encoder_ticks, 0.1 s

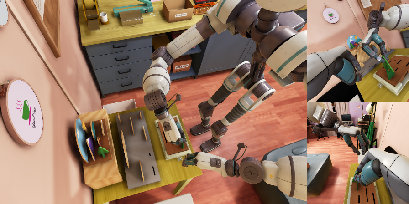R joints 65 16 -54 102 78 -75 9, 528 199 128, -49 21 -84, 38 92 0, 0, tips 22 46 152, 25 65 155, 9 56 78. L joints 72 92 -79 129 19 -5 61, 557 318 147, 35 -32 -88, -77 44 -46, 13, tips 21 -41 153, 30 -74 155, 6 -75 154. Torso joints 501. Base. Camera 818 464 1039, -23 -48 -85, -91 41 1
2787,2234,1433,3212,2933,1194,2148,0,22,46,152,25,65,155,9,56,78,2866,3095,1145,3510,2269,1986,2744,13,21,-41,153,30,-74,155,6,-75,154,501,0,0,2048

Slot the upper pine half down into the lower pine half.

2785,2234,1432,3210,2931,1196,2145,0,24,57,149,27,55,151,9,56,78,2866,3095,1145,3510,2270,1986,2743,13,21,-41,153,30,-74,155,6,-74,154,501,0,0,2048
